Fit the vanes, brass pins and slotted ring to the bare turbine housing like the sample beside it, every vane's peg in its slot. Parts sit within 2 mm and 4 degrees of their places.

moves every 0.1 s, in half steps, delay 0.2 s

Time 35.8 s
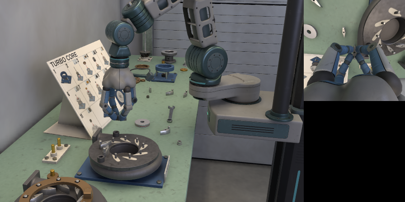C522 R474615503497600498421496439014t500484657i517500656m500518656r483500656e532514537

R488510428499486501500
R494512462
hold
R499500499
R500498503499500501500
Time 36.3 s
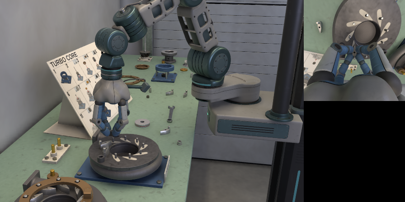C522 R471617482497600497430496429014t500484657i517500656m500518656r483500656e525519523

hold
hold
R500500500
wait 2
R501506504
R503512506500498500500
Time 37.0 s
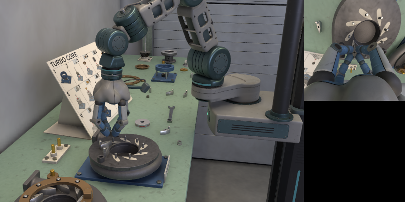C522 R471617482497600497430495429014t500484657i517500656m500518656r483500656e525519523

R501512504
R500510500
R500512500
R500514500
R499516501
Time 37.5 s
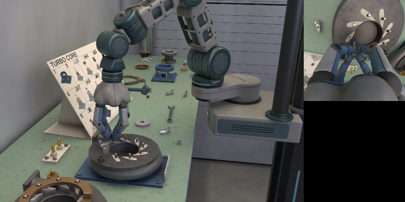C522 R471619483497600497431495428014t500484657i517500656m500518656r483500656e524519523

R500514500i487501494m501486493
R500508500
hold
hold
Rt500504498i493500497m500493497r506500497
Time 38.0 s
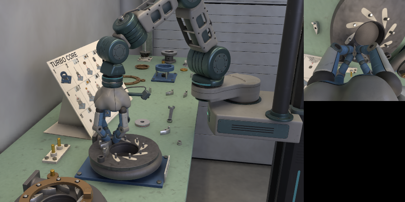C522 R471623483497600497431495428014t500484657i517500657m500518656r483500656e523520522

Rt500499500i500500499m500501500r501500500
Rt500498500i502500500m500502500r498500500
Rt500497500i503500500m500503500r497500500
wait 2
Rr499500500
Rr501500500
R500484500
R500456500
R505446526500496500500t500498500i501500500r499500500
R512464567500490500500
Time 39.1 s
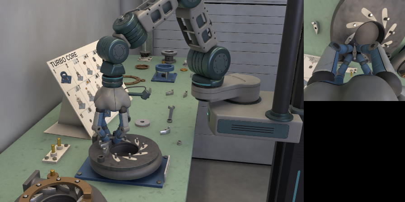C522 R471620483497600497431495428022t500481657i520500657m500521657r480500656e525519523

R518484605501482499500t500498501i502500501m500501501r498500501
R522496626501474499500r498500501
R525500632503470500500
R525500635503468500500t500499500e543486573
R525500635503464500500e543490570
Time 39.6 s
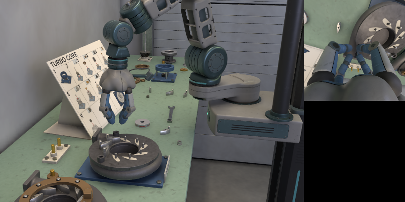C522 R474614502497600496440495420025t500478658i522500657m500522657r479500657e531514537

R525500635503462500500e539494568
R523500636504460499500
R525500635504458499500
R525500635504456499500
R525500635503454500500
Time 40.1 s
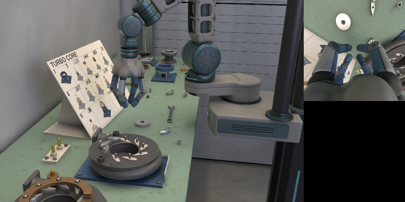C522 R481614541497600497473497404026t500477658i522500658m500522658r478500657e544512560

R523500633501454499500
R523500633501454499500
R523500633503454500500
R525500635503454500500
R525500635503456500500
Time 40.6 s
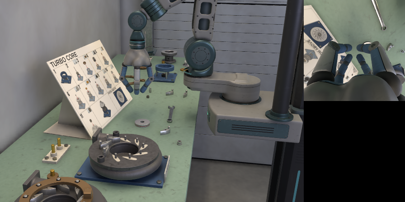C522 R487614577498600497514498401026t500477658i522500658m500522658r478500657e550512576

R523500633503456500500
R523500633503458500500
R523500633503460500500
R525506635503464500500
R523512633503466500500
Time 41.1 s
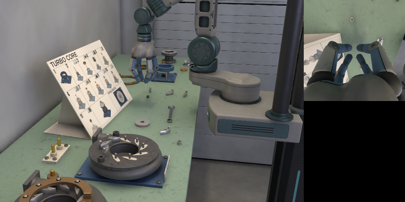C522 R492614609499600498548499412026t500477658i522500658m500522658r478500657e551512588

R522526618503470500500
R517542592503476500500
R510554571503482500500e492522575
R506558544503488500500e500524569
R507556521501492501500e498522547
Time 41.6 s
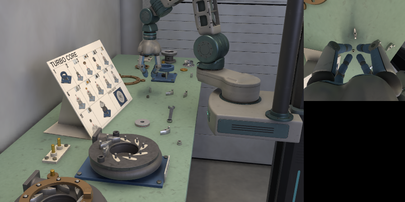C522 R498621643500600499572499431026t500477658i522500658m500522658r478500657e546515610

R500538503e494514520
R497516497501498501500e497506506
hold
hold
hold
